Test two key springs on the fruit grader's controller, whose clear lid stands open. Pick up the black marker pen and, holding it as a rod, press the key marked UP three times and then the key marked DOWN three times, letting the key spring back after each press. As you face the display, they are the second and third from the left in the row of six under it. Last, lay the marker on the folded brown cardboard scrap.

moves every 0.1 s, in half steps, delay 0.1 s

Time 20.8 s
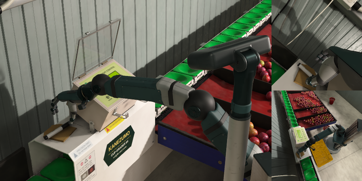C528 R432713611470595510419469550063t515508625i521585625m504586625e552672554

R520478499
R507492499
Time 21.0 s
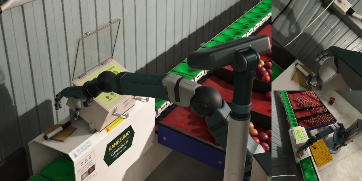C528 R436709611468594512419466549063t515508625i521585625m504586625e556668552

hold
hold
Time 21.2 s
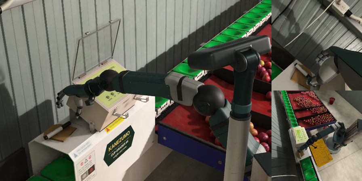C528 R437708610468594513419466548063t515508625i521585625m504586625e557667552

hold
hold
